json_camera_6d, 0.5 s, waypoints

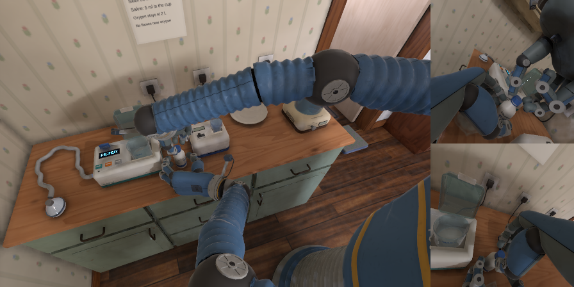R -156 8 852, 5 64 77, 15 -77 63, 29, tips 27 50 195, 41 105 198, 11 105 198, -18 65 102. L -150 67 902, -33 -44 83, 93 -30 21, 60, tips 27 -33 197, 42 -119 200, 11 -118 199, -18 -65 104. Camera 1590, -4 -63 -77
{"right": {"position": [-0.156, 0.008, 0.852], "rotation": [-0.987, -0.081, 0.137, 0.149, -0.765, 0.626], "gripper": 0.029, "thumb": [0.027, 0.050, 0.195], "index": [0.041, 0.105, 0.198], "middle": [0.011, 0.105, 0.198], "ring": [-0.018, 0.065, 0.102]}, "left": {"position": [-0.150, 0.067, 0.902], "rotation": [-0.163, -0.844, -0.511, 0.930, -0.304, 0.205], "gripper": 0.060, "thumb": [0.027, -0.033, 0.197], "index": [0.042, -0.119, 0.200], "middle": [0.011, -0.118, 0.199], "ring": [-0.018, -0.065, 0.104]}}

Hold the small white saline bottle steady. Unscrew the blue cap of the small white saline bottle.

{"right": {"position": [-0.156, 0.012, 0.856], "rotation": [-0.988, -0.083, 0.130, 0.147, -0.767, 0.625], "gripper": 0.042, "thumb": [0.026, 0.041, 0.198], "index": [0.042, 0.109, 0.200], "middle": [0.011, 0.109, 0.200], "ring": [-0.018, 0.065, 0.107]}, "left": {"position": [-0.152, 0.065, 0.906], "rotation": [-0.166, -0.846, -0.507, 0.929, -0.307, 0.208], "gripper": 0.066, "thumb": [0.026, -0.029, 0.198], "index": [0.042, -0.120, 0.200], "middle": [0.011, -0.121, 0.199], "ring": [-0.018, -0.065, 0.107]}}
